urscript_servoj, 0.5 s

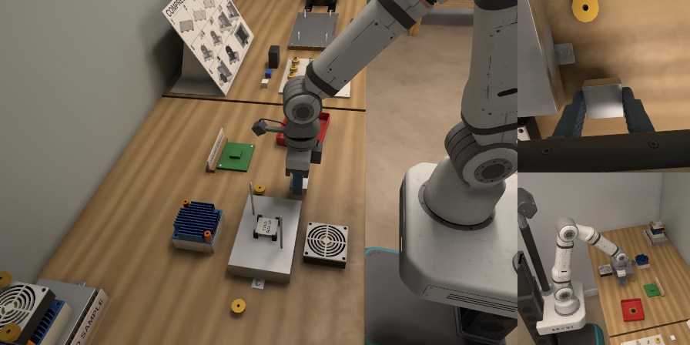R joints -12 9 131 -1 40 9, 419 77 38, 1 -1 -100, 6 -100 1, 39. Torso joints 360. Camera 324 642 650, 22 -67 -71, -96 -26 -6
servoj([-0.2165, 0.1510, 2.2888, -0.0102, 0.6967, 0.1607])
rq_move(164)
set_torso([0.360])

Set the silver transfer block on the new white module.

servoj([-0.2665, -0.0049, 2.0926, -0.0079, 1.0513, 0.2068])
rq_move(179)
